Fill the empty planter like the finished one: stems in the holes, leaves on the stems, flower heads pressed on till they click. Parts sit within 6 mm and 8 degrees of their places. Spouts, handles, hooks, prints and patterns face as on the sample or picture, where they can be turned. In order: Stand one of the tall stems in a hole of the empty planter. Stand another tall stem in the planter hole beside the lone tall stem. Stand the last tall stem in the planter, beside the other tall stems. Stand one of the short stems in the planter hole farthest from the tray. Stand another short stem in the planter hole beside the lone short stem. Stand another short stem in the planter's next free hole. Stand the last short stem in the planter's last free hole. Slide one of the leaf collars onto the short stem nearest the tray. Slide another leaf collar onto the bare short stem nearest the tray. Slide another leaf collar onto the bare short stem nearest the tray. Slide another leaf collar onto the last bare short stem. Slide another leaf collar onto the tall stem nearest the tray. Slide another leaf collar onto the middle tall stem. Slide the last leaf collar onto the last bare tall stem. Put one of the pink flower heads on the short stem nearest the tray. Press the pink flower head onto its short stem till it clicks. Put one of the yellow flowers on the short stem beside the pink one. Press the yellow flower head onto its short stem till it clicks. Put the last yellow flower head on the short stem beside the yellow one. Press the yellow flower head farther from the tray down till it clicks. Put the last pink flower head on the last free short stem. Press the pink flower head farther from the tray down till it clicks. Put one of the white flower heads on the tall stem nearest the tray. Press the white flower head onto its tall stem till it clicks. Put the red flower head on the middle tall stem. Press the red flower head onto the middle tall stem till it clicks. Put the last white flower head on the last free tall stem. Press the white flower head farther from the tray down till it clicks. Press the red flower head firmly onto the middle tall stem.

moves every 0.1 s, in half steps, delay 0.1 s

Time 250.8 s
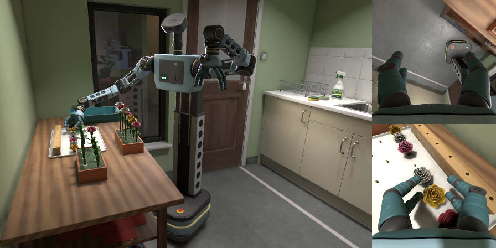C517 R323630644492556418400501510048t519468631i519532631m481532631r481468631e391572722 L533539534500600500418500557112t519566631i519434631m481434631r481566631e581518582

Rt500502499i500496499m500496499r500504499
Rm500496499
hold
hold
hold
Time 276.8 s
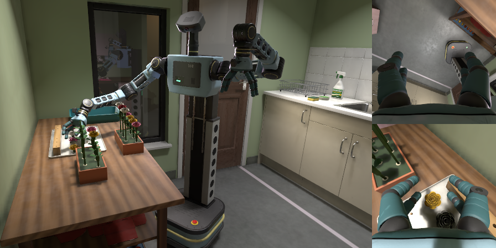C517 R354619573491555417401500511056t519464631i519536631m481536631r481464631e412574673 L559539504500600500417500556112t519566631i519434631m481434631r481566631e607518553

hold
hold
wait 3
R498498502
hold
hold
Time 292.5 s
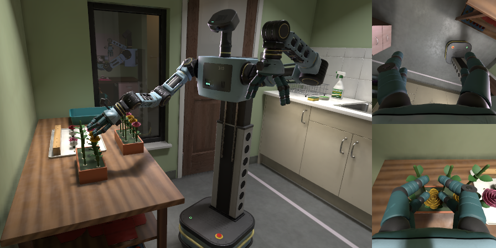C517 R402591521425556465458500591017t519483631i519516631m481516631r481483631e471567613 L577539470500600500429500570112t519566631i519434631m481434631r481566631e633517509

R500518502
R502516504
R502516504500500498500
hold
hold
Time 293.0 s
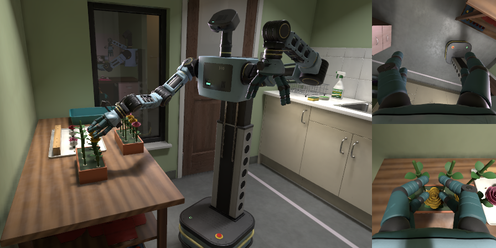C517 R403594521425555464457500590017t519483631i519517631m481518631r481482631e472568613 L577539470500600500429500570112t519566631i519434631m481434631r481566631e633517509

R498508504
R498502504
R498498504r500502500
R498492504
R500488504
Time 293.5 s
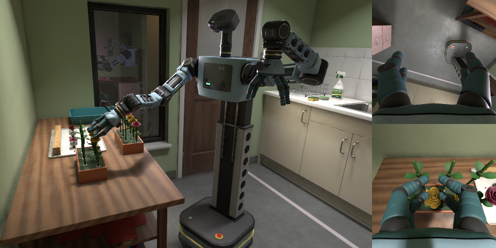C517 R403594521425556465457500590017t519483631i519517631m481518631r481482631e472568612 L576539470500600500429500570112t519566631i519434631m481434631r481566631e632517509

R500484504m500499500
hold
Rr500499500
R500496504
hold
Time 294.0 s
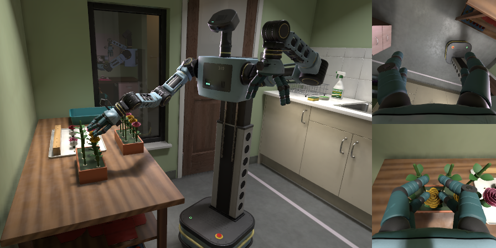C517 R402592521425556465457500590017t519483631i519517631m481517631r481483631e471568613 L577539470500600500429500570112t519566631i519434631m481434631r481566631e633517509

hold
hold
R502486504
R500476508
R495470524500496500500
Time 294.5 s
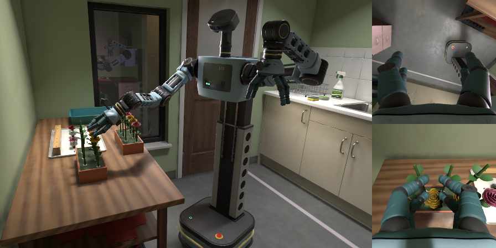C517 R402591522425556465457500591017t519483631i519517631m481517631r481483631e471568613 L576539470500600500429500570112t519566631i519434631m481434631r481566631e633517509

R489472544500490500500t500494500i500507500m500506500r500494500
R482480571500480500500t500482500i500518500m500518500r500482500e468528581
R475486591500472500500t500482500i500519500m500519500r500482500e463530611
R473494601500464500500i500514500
R475496603500462500500
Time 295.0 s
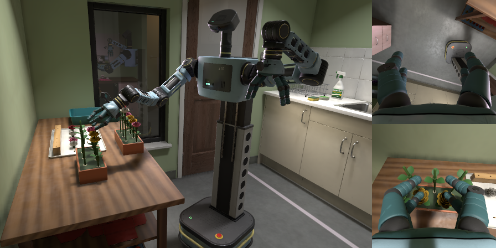C517 R399586533430556456447500585049t519467631i519532631m481532631r481468631e466572625 L576539470500600500429500570112t519566631i519434631m481434631r481566631e633518509

R477496599500464500500
R481496593500468500500m500501500
R486498578500478500500
R488498560498486500500e490488566
R493500536e493490538
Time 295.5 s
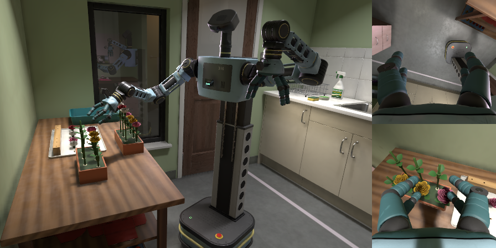C517 R395585552442556441429500570056t519464631i519536631m481536631r481464631e461573650 L576539470500600500429500570112t519566631i519434631m481434631r481566631e633518509

hold
hold
hold
hold
hold
B501497500
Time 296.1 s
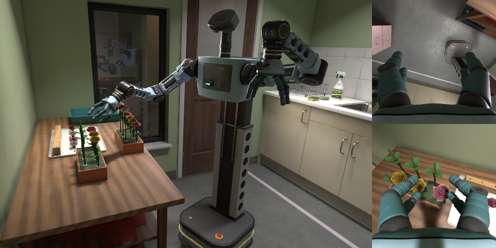C517 R394586555443556440428500569056t519464631i519536631m481536631r481464631e460572655 L576539470500600500429500570112t519566631i519434631m481434631r481566631e633518509

B503488500
B505475500
R494502506500500500500 B508462499
R492504510 B511451499
B513443499
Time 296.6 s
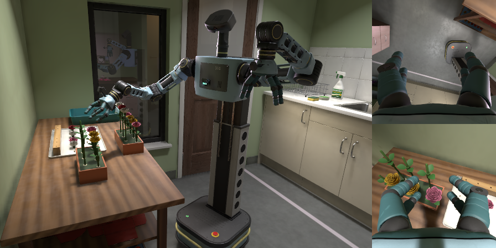C517 R387585560443556440428500569056t519464631i519536631m481536631r481464631e452572660 L570539474500600500429500570112t519566631i519434631m481434631r481566631e624517514

B513438499
B513437499
B513439499
B513444499
B511452499
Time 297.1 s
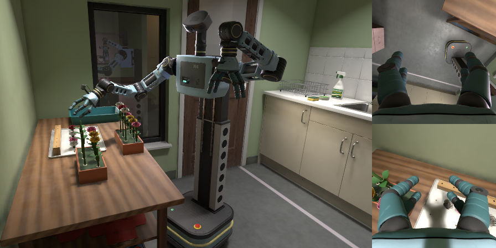C517 R359586578443556440428500569056t519464631i519536631m481536631r481464631e425572678 L540539492500600500429500570112t519566631i519434631m481434631r481566631e597518531

B508462500
B505474500
B503488500
hold
hold
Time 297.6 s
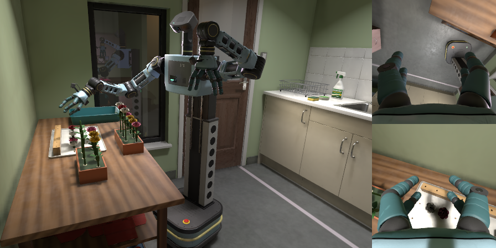C517 R343586589443556440428501569056t519464631i519536631m481536631r481464631e410572688 L524538503501600500429501571112t519566631i519434631m481434631r481566631e582518541

hold
hold
hold
hold
hold
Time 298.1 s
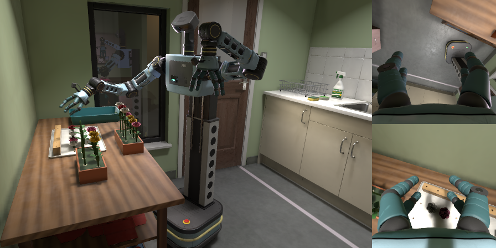C517 R344586588442556440428500569056t519464631i519536631m481536631r481464631e410572687 L525539501500600500429500570112t519566631i519434631m481434631r481566631e582518541

hold
R500524514500494500500
R497552526500488500500
R493580540500476500500
R493590546500468500500
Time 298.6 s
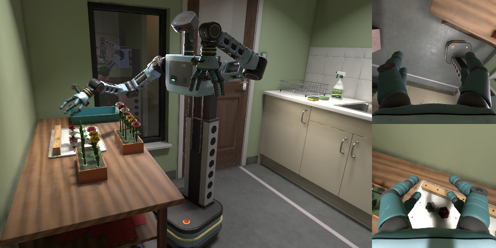C517 R344589589444556439426500567056t519464631i519536631m481536631r481464631e411572690 L526539501500600500429500570112t519566631i519434631m481434631r481566631e582518541

R493594546500462500500
R495592544500460500500
R493590540500462500500
R493586536500468500500
R495572528498478500500
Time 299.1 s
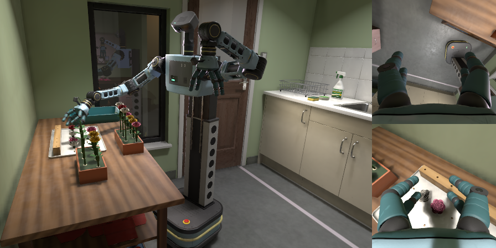C517 R343609598462556426411500545056t519464631i519536631m481536631r481464631e410569698 L525539502500600500429500570112t519566631i519434631m481434631r481566631e582518541

R500556516498486500500
R502532508
hold
hold
hold
